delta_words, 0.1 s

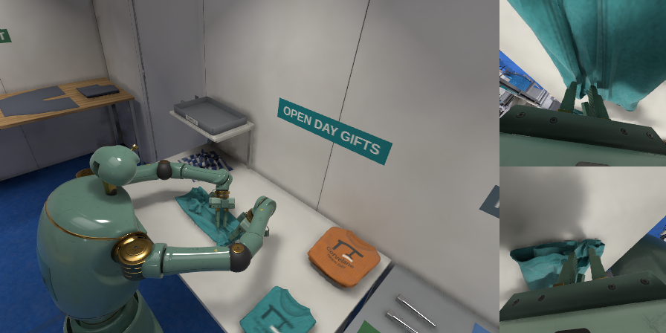R -20 960 869, -61 79 -6, -29 -29 -91, 23. L -77 956 925, 2 77 -64, 92 24 32, 23. Base. Camera 997, 3 56 83, 100 -5 0

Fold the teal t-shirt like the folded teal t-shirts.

R right 12 up 12 near 1 tipaway 5 ccw 2 tipright 4 L right 7 up 14 away 12 tipaway 5 cw 1 tipright 4 B500500500
